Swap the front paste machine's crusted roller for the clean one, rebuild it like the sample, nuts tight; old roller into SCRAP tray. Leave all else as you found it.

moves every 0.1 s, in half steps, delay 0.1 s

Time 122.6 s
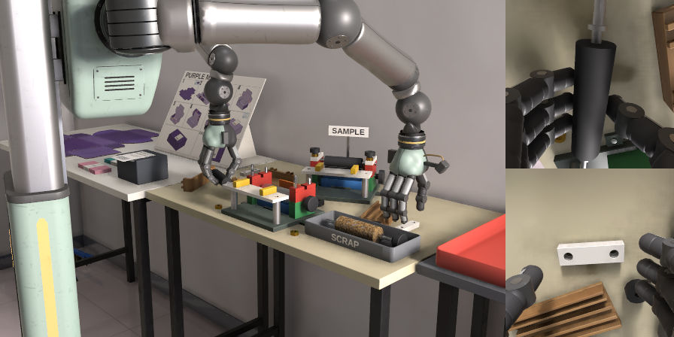C514 R586606577500600500426500433082t500449645i523549646m500549647r477549647e535499533 L475601645499600499593501537023t500521644i523481647m500480646r477480646e446493702

L540412463500484500500e529444471
R498498499 L555424449500482500500
L564450440502482501500
L574470433500482500500
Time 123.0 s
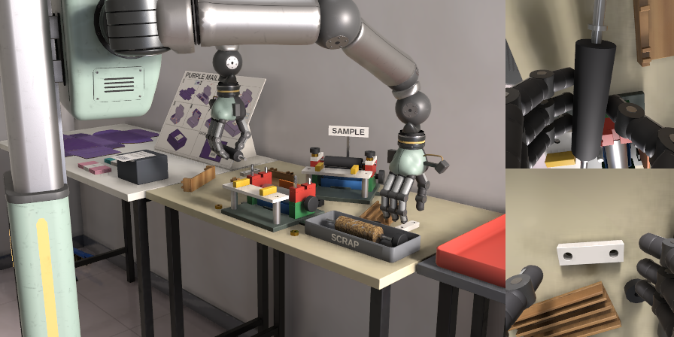C514 R586606577500600500426500433082t500449645i523549646m500549647r477549647e535499533 L484582638499600499587501549023t500521644i523481647m500480646r477480646e451480696

L577488430500482500500e573480425
L578498428500482500500e571480418
L577508430500484500500e566498417
L570520435498486499500e557518426
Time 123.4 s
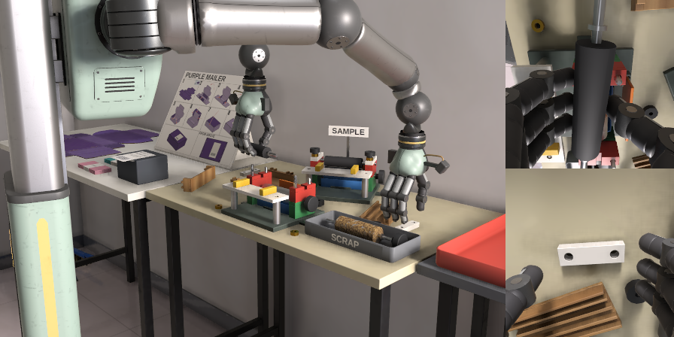C514 R586606577500600500426500433082t500449645i523549646m500549647r477549647e535499533 L501579623499600500580501560023t500521644i523481647m500480646r477480646e467476680

L553532452500490497500
L531540471500494497500
L514542488498496499500
L501536498
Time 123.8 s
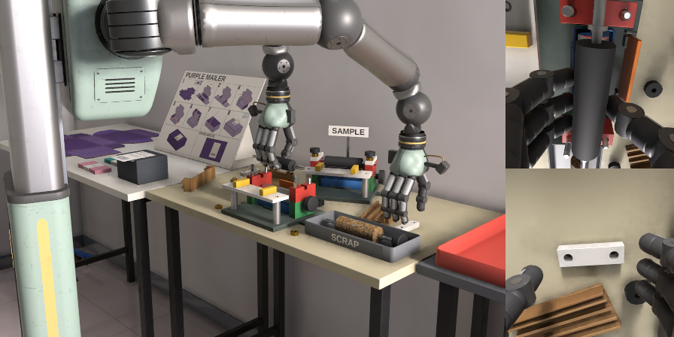C514 R586606577500600500426500433082t500449645i523549646m500549647r477549647e535499533 L514586612499600500575501567023t500521644i523481647m500480646r477480646e477481667

L497520500
hold
L497498500501500498500
hold
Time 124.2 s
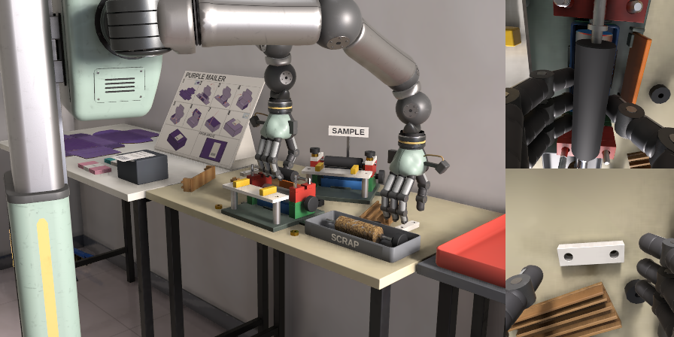C514 R586606577500600500426500433082t500449645i523549646m500549647r477549647e535499533 L514591612499600499574501567023t500521644i523481647m500480646r477480646e478485666

L497500500
L499510502
L499520502498500499500
L499522502
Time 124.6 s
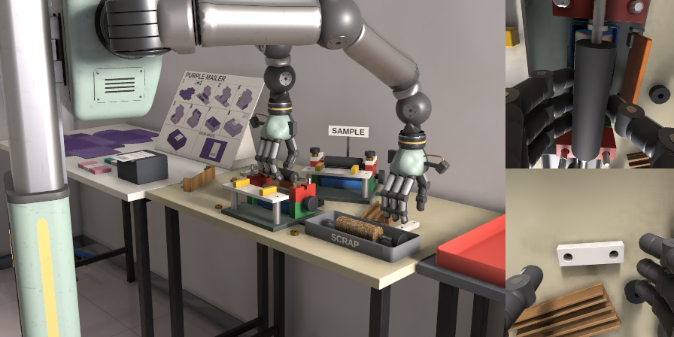C514 R586606577500600500426500433082t500449645i523549646m500549647r477549647e535499533 L514592612499600500574501567023t500521644i523481647m500480646r477480646e479485666

L498520503
L497510500
hold
hold
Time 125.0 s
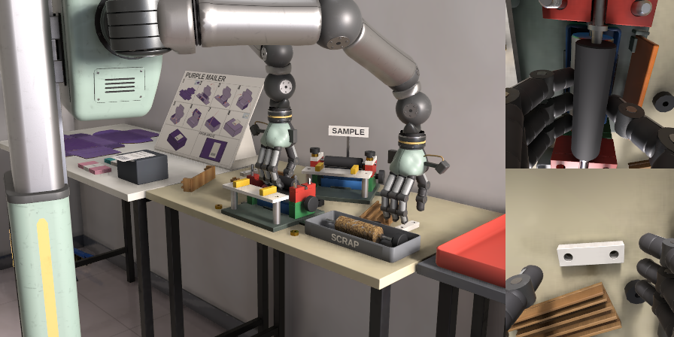C514 R586606577500600500426500433082t500449645i523549646m500549647r477549647e535499533 L514596612500600499574501567023t500521644i523481647m500480646r477480646e479488666

L497498500
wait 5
Lt500489496i500506498m500506498r500506498
Lt500499500i500501500m500501500r500501500
Lt500501500i500499500m500499500r500499500
L496500502
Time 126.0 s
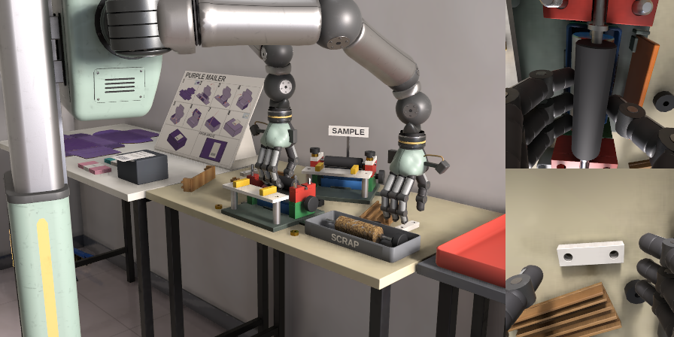C514 R586606577500600500426500433082t500449645i523549646m500549647r477549647e535499533 L514596612500600499574501567025t500522645i523480647m500480647r477480646e479488666

Lt500500499i500499500m500499500r500499500
L497496500t500501500i500499500m500499500r500499500
L497484500t500504500i500495500m500494500r500495500
L497470500t500508500i500492500m500492500r500492500
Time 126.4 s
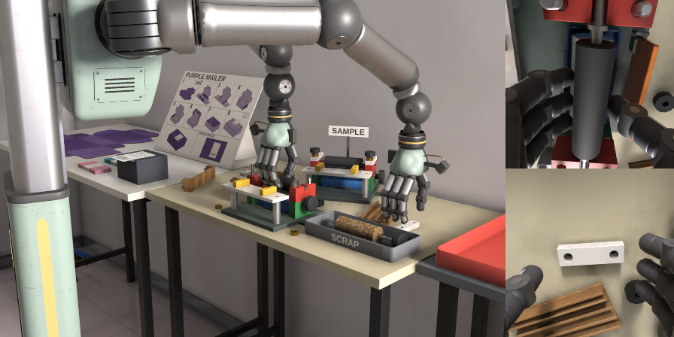C514 R586606577500600500426500433082t500449645i523549646m500549647r477549647e535499533 L514596612500600499574501567028t500524645i523478647m500478647r477478646e479488666

L497458500
L498456499t500505500r500496500
L497472500t500502500m500499500
hold
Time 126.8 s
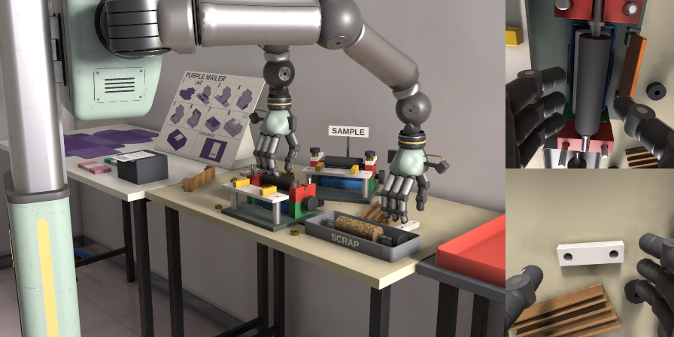C514 R586606577500600500426500433082t500449645i523549646m500549647r477549647e535499533 L514588612500600499574501567042t500530645i523471647m500471647r477471647e478484667

hold
hold
L496484512t500504500i500497500m500497500r500497500e494482505
L491468528t500507500i500493500m500493500r500493500e483474520
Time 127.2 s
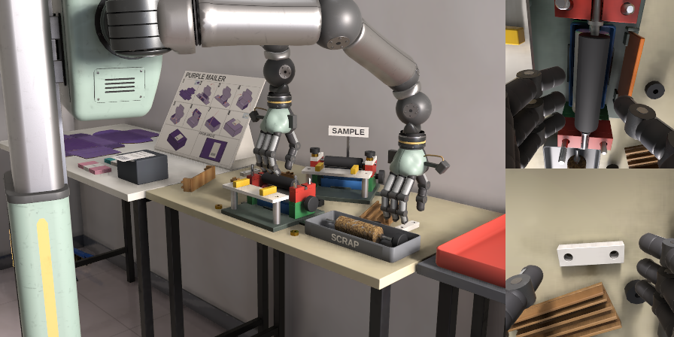C514 R586606577500600500426500433082t500449645i523549646m500549647r477549647e535499533 L514587613500600499574501567042t500531645i523471647m500471647r477471647e477483668

L486464556t500510500i500490500m500490500r500490500
L481470580t500512500i500489500m500488500r500488500
L479476596t500513500i500488500m500488500r500488500
L477484602t500512500i500489500m500489500r500489500
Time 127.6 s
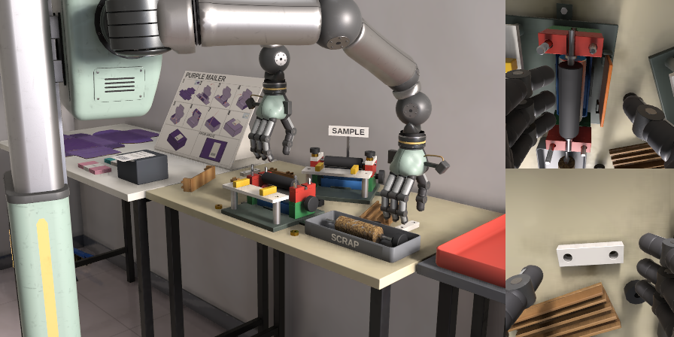C514 R586606577500600500426500433082t500449645i523549646m500549647r477549647e535499533 L511580626500600499574501567062t500540645i523461647m500460647r477460647e470477677

L477490602r500492500e443492557
L479492599e443490550
L478494601
L477496602
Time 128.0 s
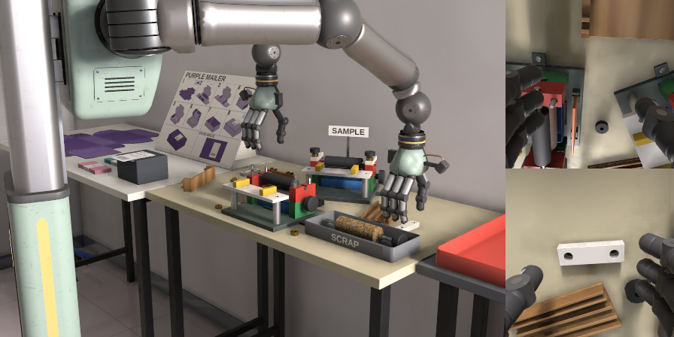C514 R586606577500600500426500433082t500449645i523549646m500549647r477549647e535499533 L507578649500600499574501567080t500550645i523452647m500452647r477451647e457475690

L477500602
L478502601503500500500m500499500
L478506601e453504527
L479512599
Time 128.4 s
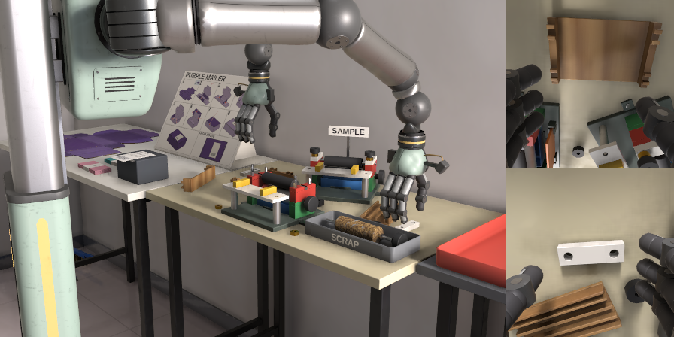C514 R586606577500600500426500433082t500449645i523549646m500549647r477549647e535499533 L502579671500600499574501567081t500550645i523452647m500451647r477451647e443476700

L479520596
L478528593
L481540590e477538518
L484554583e488542513
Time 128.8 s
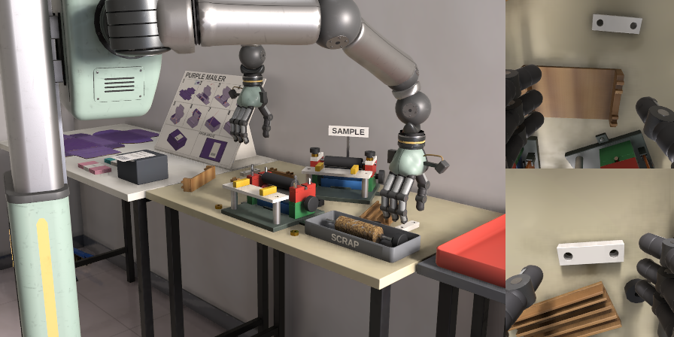C514 R586606577500600500426500433082t500449645i523549646m500549647r477549647e535499533 L497585692500600499574501567081t500550645i523452647m500451647r477451647e433479706

L486570566e497556510
L490576544e505560506
L491572526
L497554510
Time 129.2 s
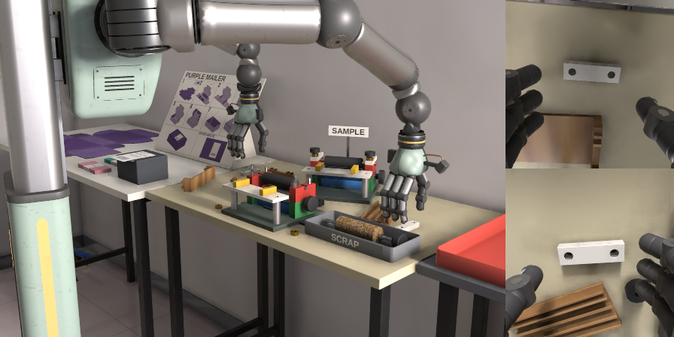C514 R586606578500600500426500433082t500449645i523549646m500549647r477549647e535499533 L494600706499600499574501567081t500550645i523452647m500451647r477451647e430490709

L499530502
hold
L498498496
hold
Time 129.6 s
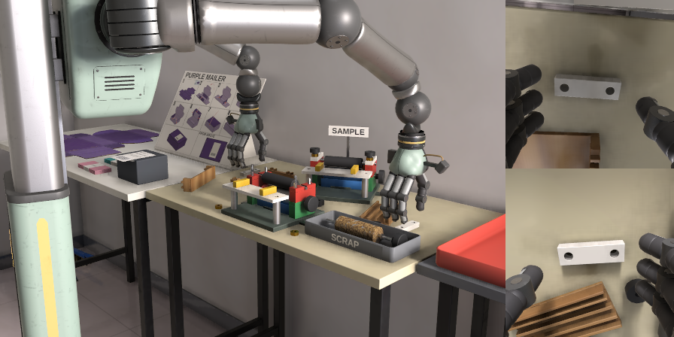C514 R586606578500600500426500433082t500449645i523549646m500549647r477549647e535499533 L494606707500600500574500567081t500550645i523452647m500451647r477451647e431494708

hold
hold
L498496496
L499496494
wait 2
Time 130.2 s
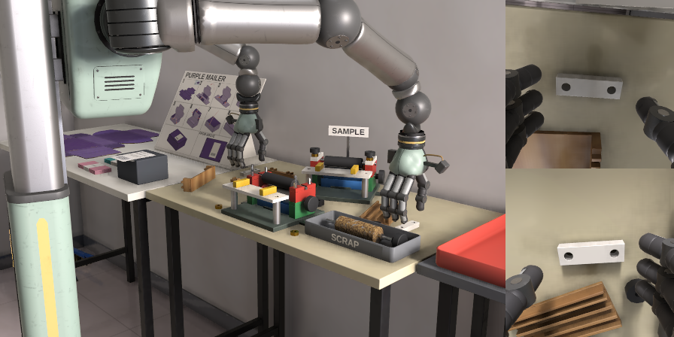C514 R586606578500600500426500433082t500449645i523549646m500549647r477549647e535499533 L494606706500600500574500567081t500550645i523452647m500451647r477451647e431494709

hold
R498512496 L500512497
R496526495502502501500 L498526496499500502500
R497534498 L498534496
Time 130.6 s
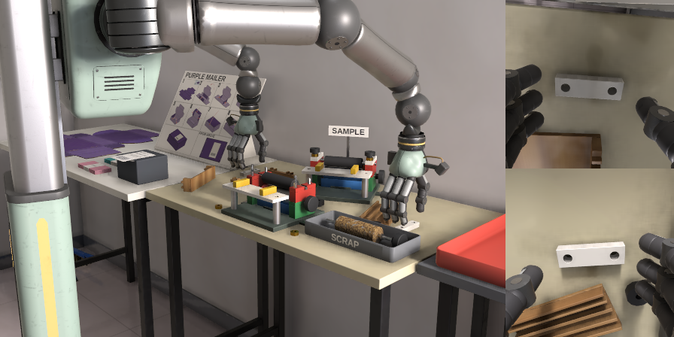C514 R586608577500600500426500433082t500449645i523549646m500549647r477549647e535500533 L494608706500600499574501567081t500550645i523452647m500451647r477451647e432495708

R498534499500500500500e494544515 L500532497
R498522496 L500520497
R496506495
hold
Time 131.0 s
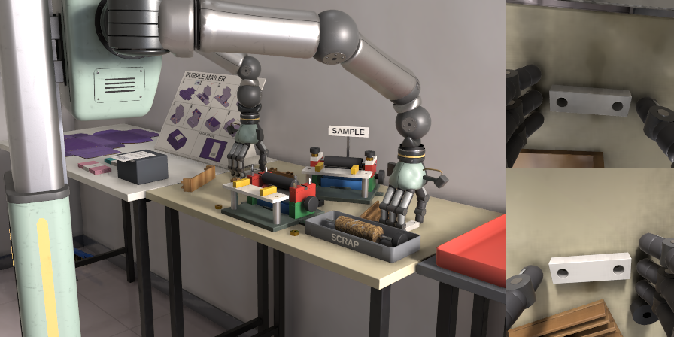C514 R586613577499600500426499433082t500449645i523549646m500549647r477549647e534506534 L494614706499600499574502567081t500550645i523451647m500451647r477451647e434499708

L497498498
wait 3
R498500496r500500499
hold
hold
Rt500502500i500498500m500498500r500498500 L498498499t500498500i500501500m500501500r500502500
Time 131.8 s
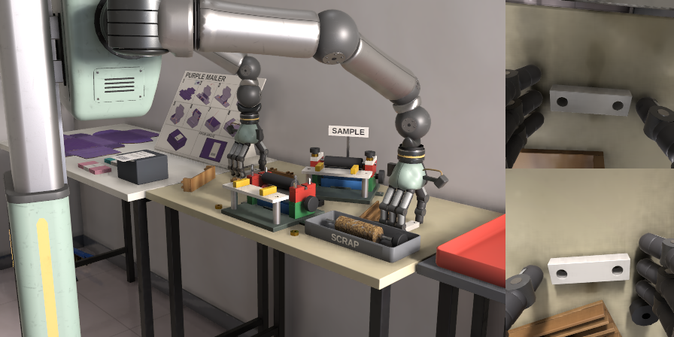C514 R586614577499600500426499433082t500449645i523549646m500549647r477549646e534506534 L494614706499600499574501567081t500550645i523451647m500451647r477451647e434499708

R498500496t500506500i500494500m500495500r500495500 Lt500495500i500505500m500505500r500505500
Rt500509500i500491500m500492500r500494500 Lt500491500i500508500m500508500r500508500
Rt500510500i500495500m500495500r500494500 Lt500491500i500510500m500510500r500505500
Rt500507500i500495500m500495500r500494500 Li500505500m500505500r500505500
Rt500500499i500495500m500495500r500495500 Lt500501500i500504500m500504500r500505500
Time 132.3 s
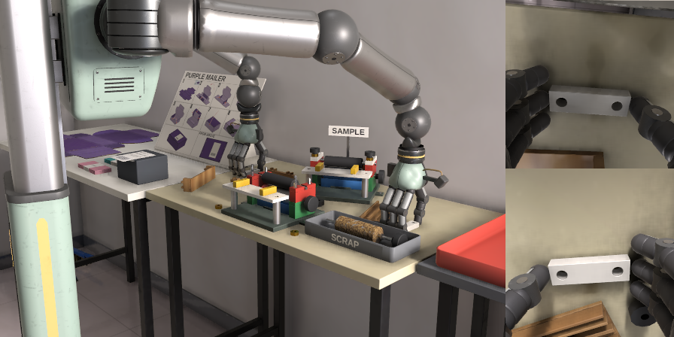C514 R586614577499600500426499433070t500457645i523543646m500544647r477543646e534506534 L494614706499600499574501567067t500543645i523459647m500458647r477457647e434499708

Rt500501499 Lt500495500r500503500
Ri500500501m500499500r500500501 Lt500481497i500509499m500510499r500509499
Rt500513499i500495500m500495500r500495500 Lt500468493i500515498m500516498r500514498
Rt500524496i500490499m500488499r500489499 Lt500473493i500512498r500512498
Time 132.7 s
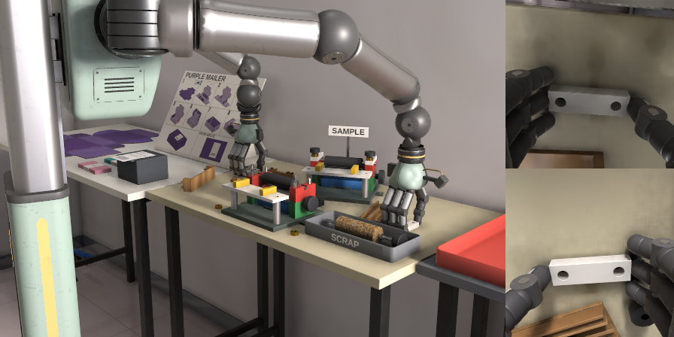C514 R586614577499600500426499433067t500458644i523540647m500543646r477540647e534506534 L494614706499600499574501567064t500539645i523464646m500457647r477464646e434499708

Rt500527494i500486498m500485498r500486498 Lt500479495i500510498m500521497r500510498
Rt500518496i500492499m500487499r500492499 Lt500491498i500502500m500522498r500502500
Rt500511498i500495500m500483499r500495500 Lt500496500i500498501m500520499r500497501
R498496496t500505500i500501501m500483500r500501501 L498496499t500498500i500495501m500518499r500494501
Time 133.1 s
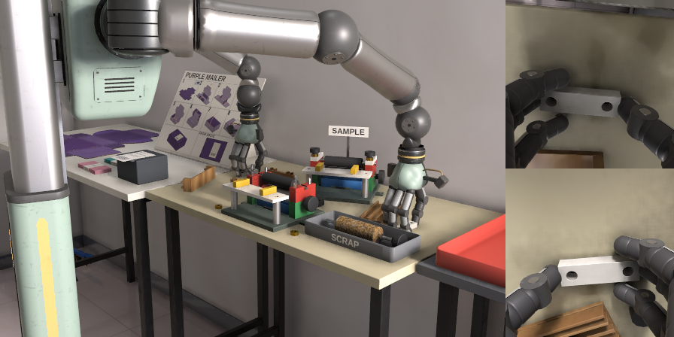C514 R586614577499600500426499433064t500467644i523529645m500548646r477528645e534506534 L494614706499600499574501567063t500533644i523475645m500452647r477474645e434499708

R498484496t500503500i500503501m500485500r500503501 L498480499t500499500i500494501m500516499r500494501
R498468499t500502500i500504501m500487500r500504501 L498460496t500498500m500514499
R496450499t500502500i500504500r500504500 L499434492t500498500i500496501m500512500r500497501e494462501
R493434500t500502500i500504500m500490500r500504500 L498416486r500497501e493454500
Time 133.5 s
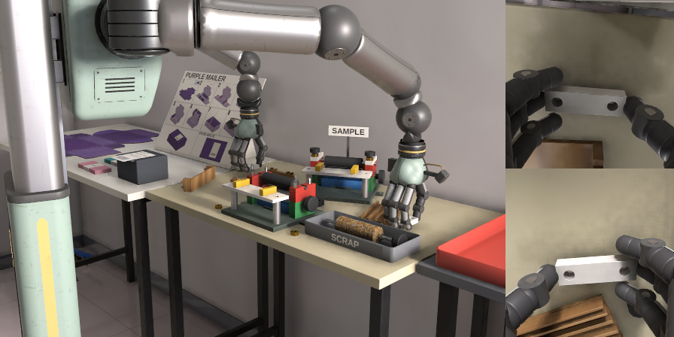C514 R586609577499600500426499433065t500464645i523531646m500546647r477530646e535504533 L494608706499600499574501567065t500538645i523469646m500456647r477468646e432497708

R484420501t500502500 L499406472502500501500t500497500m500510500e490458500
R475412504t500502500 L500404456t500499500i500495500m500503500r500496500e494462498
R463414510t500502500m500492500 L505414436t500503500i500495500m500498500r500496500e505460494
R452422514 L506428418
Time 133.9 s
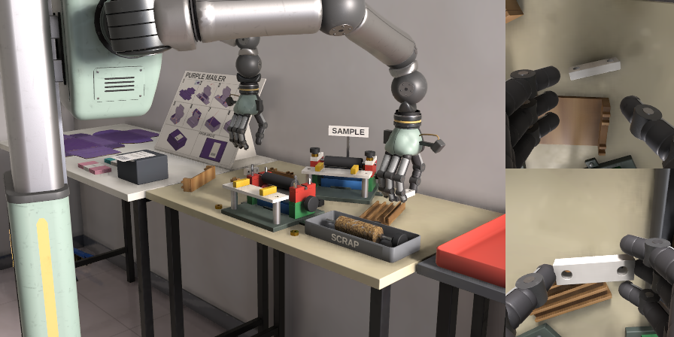C514 R582592578500600500426500433065t500462645i523534646m500544647r477533646e536493527 L495588699499600500574501567054t500536645i523466647m500464647r477465647e429487709

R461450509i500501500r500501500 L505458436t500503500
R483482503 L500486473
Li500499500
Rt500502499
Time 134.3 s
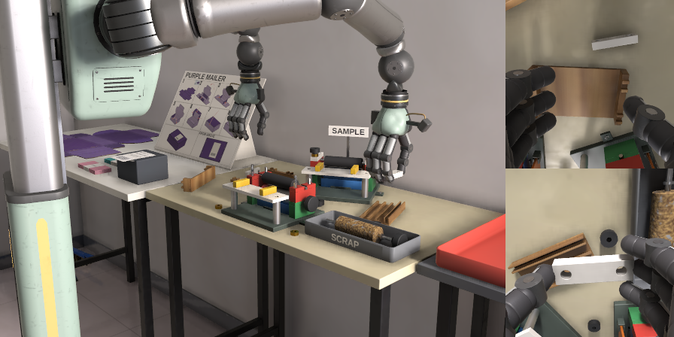C514 R576583580499600500426500433066t500461645i523535646m500544647r477534646e535486523 L495581688499600500574501567059t500539645i523463647m500463647r477463647e431483707

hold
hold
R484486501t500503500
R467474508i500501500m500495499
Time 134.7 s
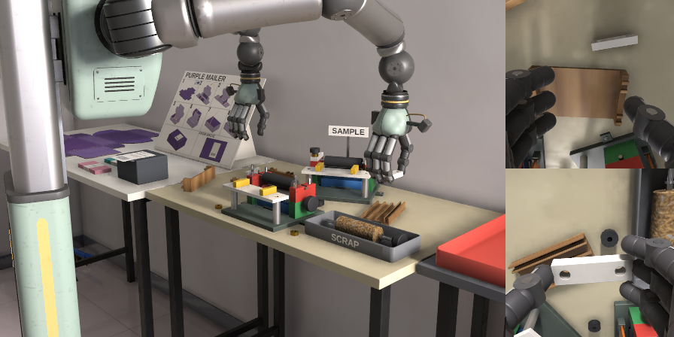C514 R576583580499600500426499433066t500460645i523535646m500543647r477534646e535486523 L495581689499600500574501567059t500539645i523462647m500463647r477463647e431483707

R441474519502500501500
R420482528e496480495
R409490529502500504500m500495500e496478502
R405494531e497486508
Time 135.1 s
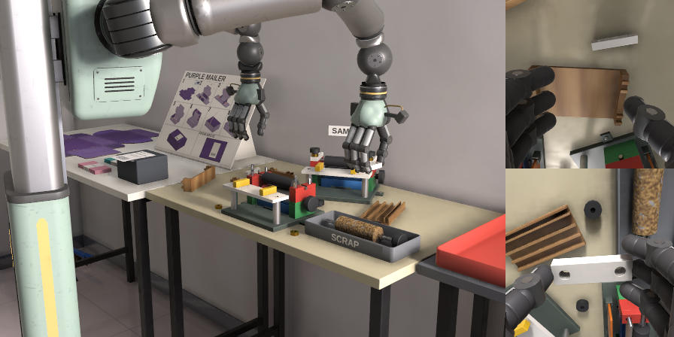C514 R562579585499600501426500433066t500460645i523535646m500543646r477534646e535482520 L496581689499600500574501567059t500539645i523462647m500463647r477463647e431483707

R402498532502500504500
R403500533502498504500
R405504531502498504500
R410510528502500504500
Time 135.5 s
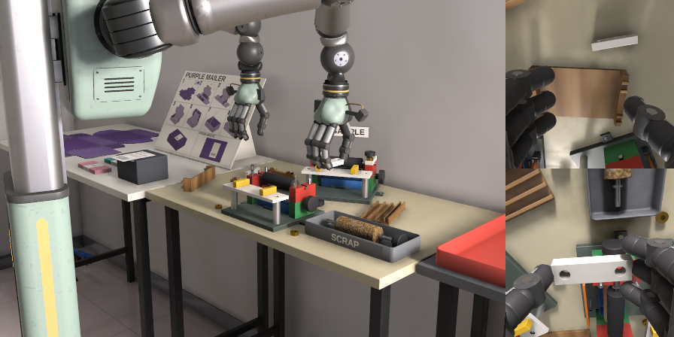C514 R541579592496600502426499432066t500460645i523535646m500543647r477534646e534481521 L495581689499600500574501567059t500539645i523462647m500463647r477463647e431483707

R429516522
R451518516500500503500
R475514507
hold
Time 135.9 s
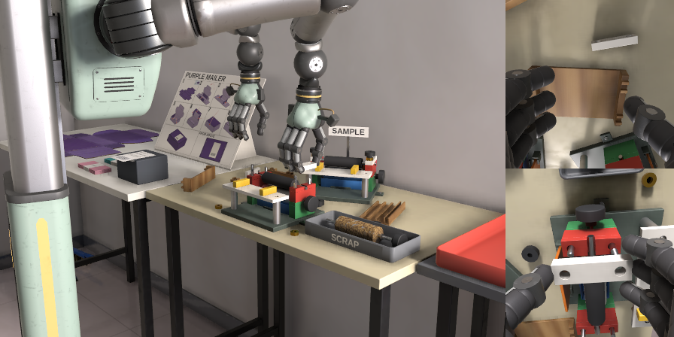C514 R527582597494600502426497433066t500460645i523535646m500543647r477534646e534483526 L495581689499600499574501567059t500539645i523462647m500463647r477463647e431483707

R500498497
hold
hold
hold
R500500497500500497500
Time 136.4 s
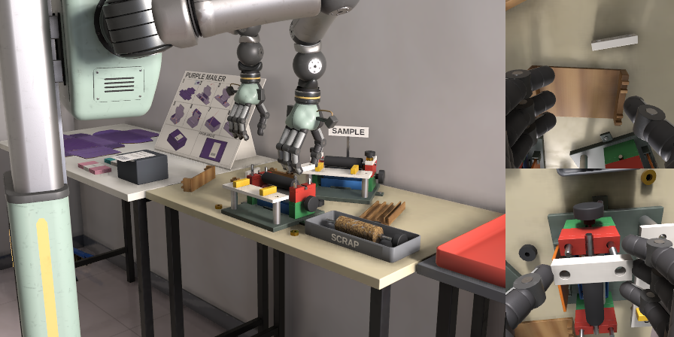C514 R527582597494600502426497433066t500460645i523535646m500543647r477534646e535484526 L496581689499600500574501567059t500539645i523462647m500463647r477463647e431483707

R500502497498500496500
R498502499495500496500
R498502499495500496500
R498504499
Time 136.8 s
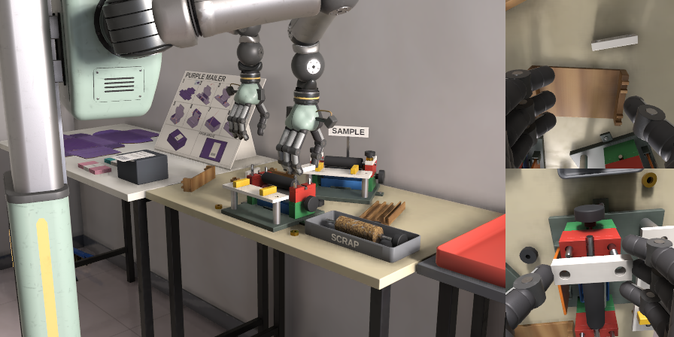C514 R528583597496600501426498433066t500460645i523535646m500543647r477534646e534484528 L496581689499600500574501567059t500539645i523462647m500463647r477463647e431483707

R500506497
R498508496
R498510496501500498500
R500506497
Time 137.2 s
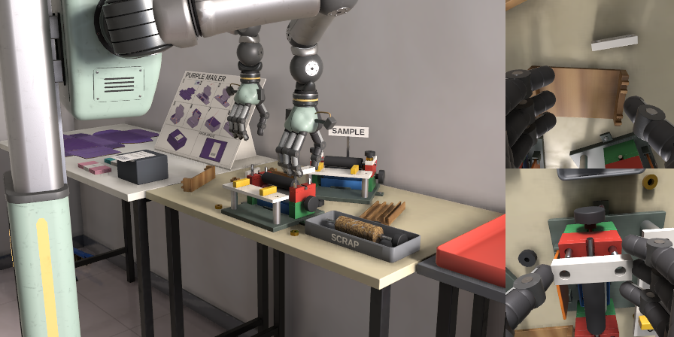C514 R527585597497600499426498433066t500460645i523535646m500543647r477534646e534485529 L495581689499600499574501567059t500539645i523462647m500463647r477463647e431483707

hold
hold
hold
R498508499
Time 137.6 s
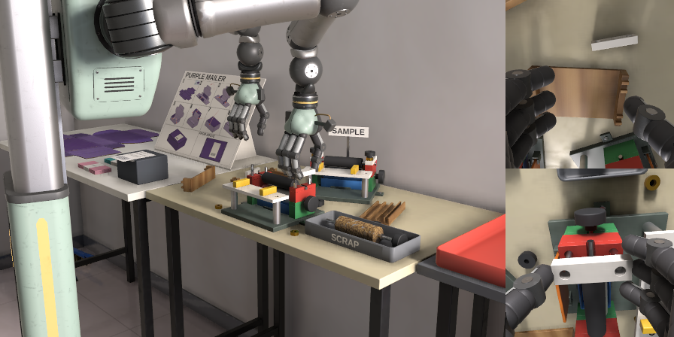C514 R528586597498600500426498433066t500460645i523535646m500543647r477534646e534485529 L495581689499600499574501567059t500539645i523462647m500463647r477463647e431483707

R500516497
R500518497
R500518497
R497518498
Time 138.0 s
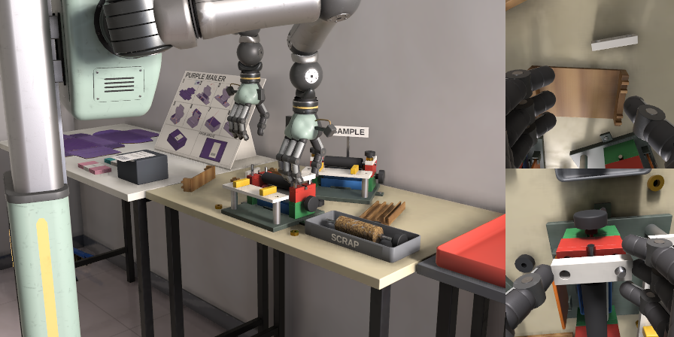C514 R528589597498600500426498433066t500460645i523535646m500543647r477534646e535487530 L496581689499600499574501567059t500539645i523462647m500463647r477463647e431483707

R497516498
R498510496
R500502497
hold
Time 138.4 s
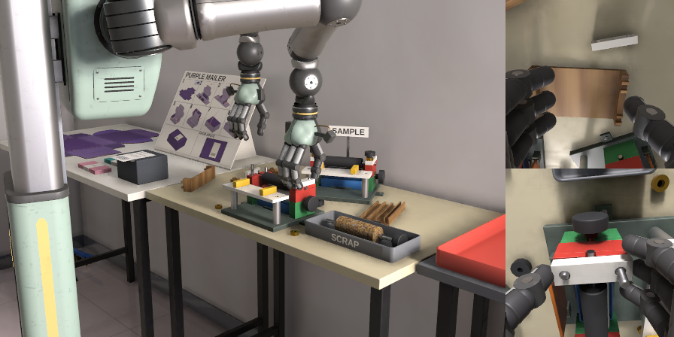C514 R527592597498600500426498433066t500460645i523535646m500543647r477534646e535489530 L495581689499600500574501567059t500539645i523462647m500463647r477463647e431483707

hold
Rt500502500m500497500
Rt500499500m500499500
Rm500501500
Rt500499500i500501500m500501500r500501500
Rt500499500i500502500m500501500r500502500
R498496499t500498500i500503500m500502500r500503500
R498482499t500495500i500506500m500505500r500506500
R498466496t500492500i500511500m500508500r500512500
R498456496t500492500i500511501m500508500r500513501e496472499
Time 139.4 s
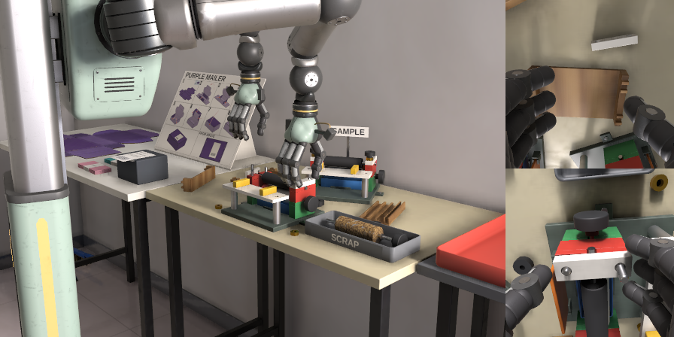C514 R528589597498600500426498433073t500456645i523539646m500547647r477538646e535488530 L496581689499600499574501567059t500539645i523462647m500463647r477463647e431483707

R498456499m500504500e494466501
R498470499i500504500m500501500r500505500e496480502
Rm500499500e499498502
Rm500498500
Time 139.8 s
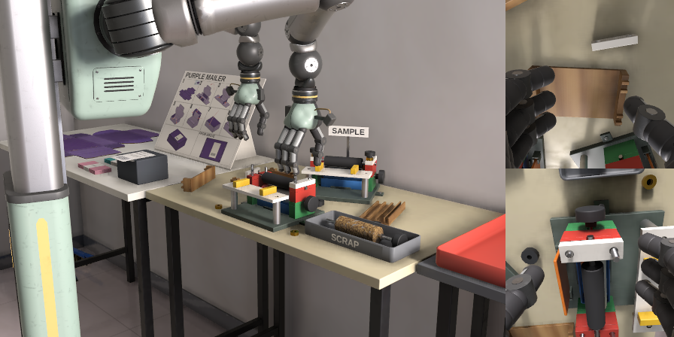C514 R527582597498600500426498433085t500450645i523549647m500553647r477549647e534482529 L495581689499600499574501567059t500539645i523462647m500463647r477463647e431483707

Rm500497500
L500500497t500502500i500498500m500498500r500498500
L498518496500494500500t500505500i500495500m500495500r500495500
L497542498499486502500t500509500i500492500m500491500r500491500
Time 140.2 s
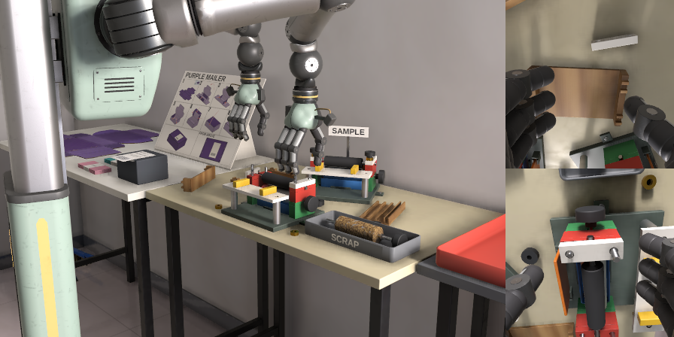C514 R527582597498600500426498433083t500450645i523549647m500550647r477549647e534483529 L496582689499600499574501568060t500540645i523462647m500462647r477462647e431483707

L497568498495478504500t500511500i500490500m500490500r500490500
L498584496492470504500t500508500
L498576496495474504500
L495558496496482502500r500498500
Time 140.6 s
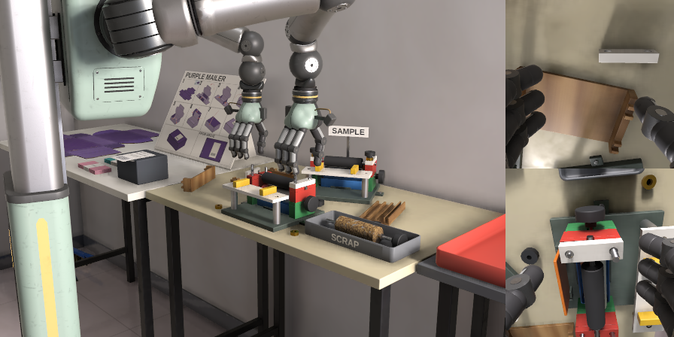C514 R528582597498600500426498433083t500450645i523549647m500550647r477549647e534483529 L495597688496600495560506580079t500549645i523452647m500452647r477452647e434491707

L497530498499490502500
L497506498500496500500
hold
L500496497
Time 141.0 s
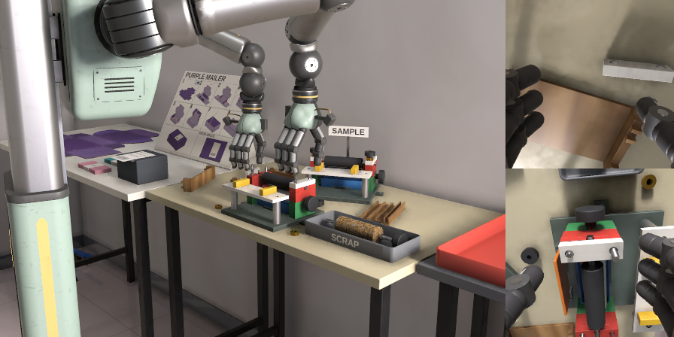C514 R527582597498600500426498433083t500450645i523549647m500550647r477549647e534483529 L495603688495600494555508583081t500550645i523451647m500451647r477451647e435495707

hold
hold
L500518497e514502495
L498534496
L497534498
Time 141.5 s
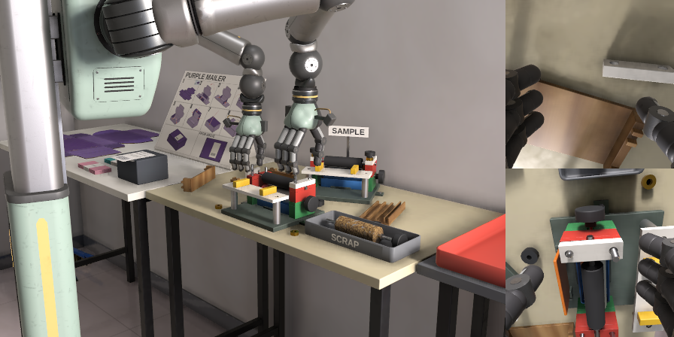C514 R527582597498600500426498433083t500450645i523549647m500550647r477549647e534482529 L495606688495600494555508583081t500550645i523451647m500451647r477451647e436495707

L494524501
L490510503
L488498506
L485490507
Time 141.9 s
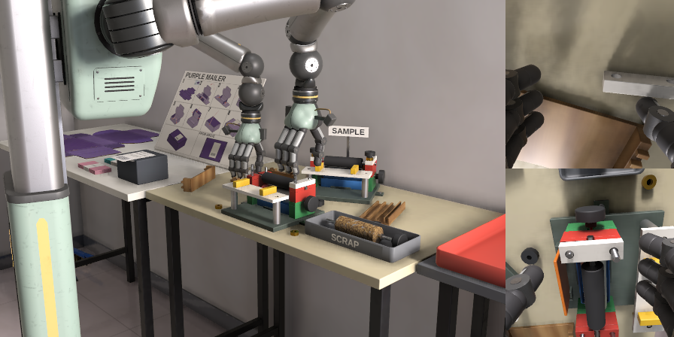C514 R528582597498600500426498433083t500450645i523549647m500550647r477549647e534482529 L494611689495600494555508583081t500550645i523451647m500451647r477451647e437498706

L485488507
L487490508
L486492509
L489490512
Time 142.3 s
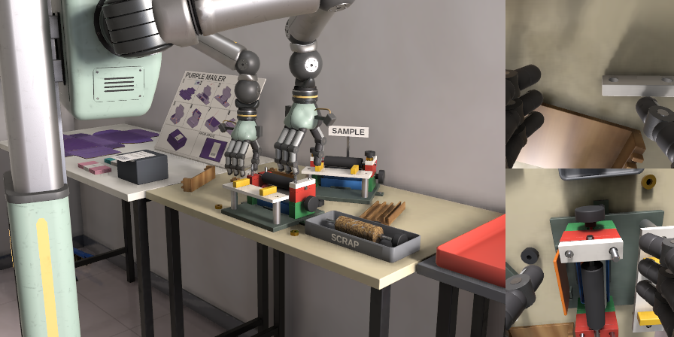C514 R527582597498600500426498433083t500450645i523549647m500550647r477549647e534482529 L491609691496600494555508583081t500550645i523451647m500451647r477451647e433497708

L495488514
L502488521503500500500
L509488529505500496500
L514490538506500495500
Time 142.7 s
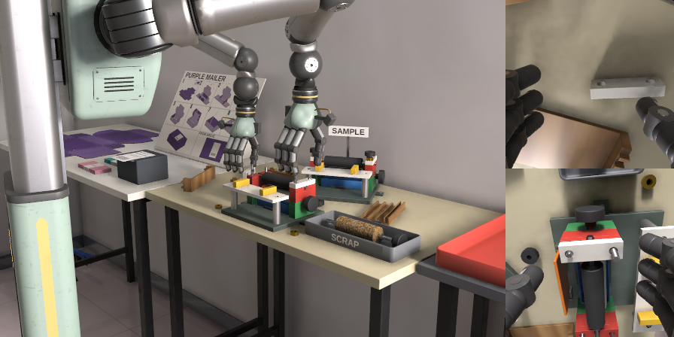C514 R527582597498600500426498433083t500450645i523549647m500550647r477549647e534482529 L490607695496600495555506583081t500550645i523451647m500451647r477451647e431496709

L516492542509500494500
L510494527
hold
hold
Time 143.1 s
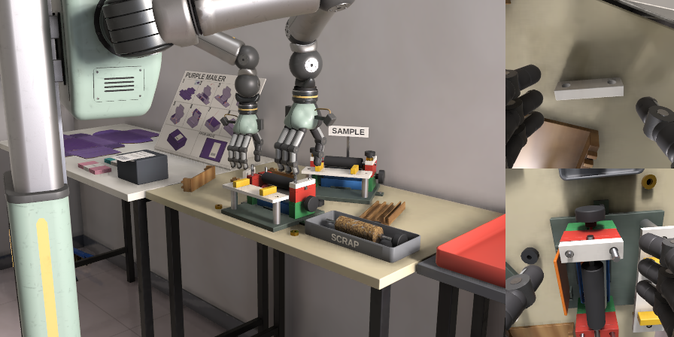C514 R527582597498600500426498433083t500450645i523549647m500550647r477549647e534482529 L493606703499600499555501583081t500550645i523451647m500451647r477451647e431495709

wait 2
Li500490500r500490500
Li500492501r500492501
Li500485498r500484498
Li500481495r500481495
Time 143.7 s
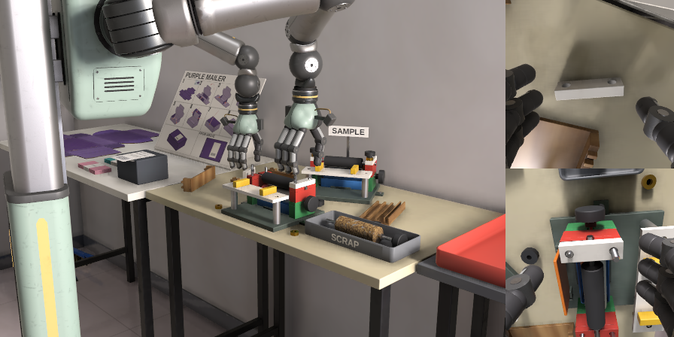C514 R527582597498600500426498433083t500450645i523549647m500550647r477549647e534482529 L493606702499600499555501583081t500550645i523445647m500451647r477445647e431495709

Li500481495r500481495
Li500481494r500481493
Li500486495r500486495
Li500488495r500488495
